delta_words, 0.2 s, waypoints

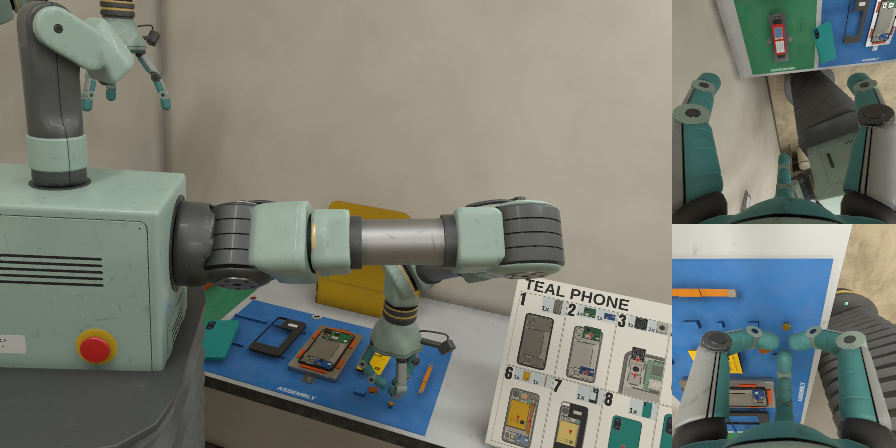R 147 628 892, 0 100 1, -77 0 -64, 13, tips 0 -14 132, 12 8 133, -12 8 133. L -398 171 1110, 0 100 0, 100 0 7, 142, tips 0 82 147, 71 -41 147, -71 -41 147. Base. Camera 666, 2 33 94, 100 -7 0

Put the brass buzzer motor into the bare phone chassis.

R right 4 down 10 near 6 tipaway 0 close 1t500500500i501501500m500500500 L right 0 B500500500
